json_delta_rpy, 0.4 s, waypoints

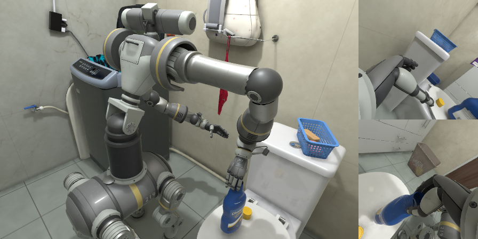R 229 -493 274, -1 0 -100, -96 -27 1, 33, tips 15 9 105, 17 54 106, 1 55 106, -10 49 102, -23 72 92. L 542 -189 225, -52 -83 -21, -85 53 0, 81, tips 13 11 103, 18 -89 104, 3 -90 106, -11 -90 102, -24 -88 86. Camera -371 -748 898, 63 61 -48, 71 -71 2

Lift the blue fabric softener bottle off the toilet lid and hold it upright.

{"right": {"position": {"x": 48.5, "y": 45.4, "z": 49.1}, "rotation": {"roll": 0.0, "pitch": -0.2, "yaw": 13.3}, "grip": 0.22, "thumb": {"thumb_x": 0.7, "thumb_y": 47.2, "thumb_z": -19.0}, "index": {"index_x": -1.0, "index_y": -29.5, "index_z": -14.1}, "middle": {"middle_x": 3.4, "middle_y": -19.7, "middle_z": -9.1}, "ring": {"ring_x": 0.9, "ring_y": -6.9, "ring_z": -2.8}, "little": {"little_x": 0.1, "little_y": 0.5, "little_z": 0.0}}, "left": {"position": {"x": -0.4, "y": 0.5, "z": -0.2}, "thumb": {"thumb_x": 0.1, "thumb_y": 0.0, "thumb_z": 0.1}, "index": {"index_x": -0.1, "index_y": -0.2, "index_z": 0.5}, "middle": {"middle_x": 0.0, "middle_y": -0.2, "middle_z": 0.0}, "little": {"little_x": 0.4, "little_y": 0.6, "little_z": 0.6}}}
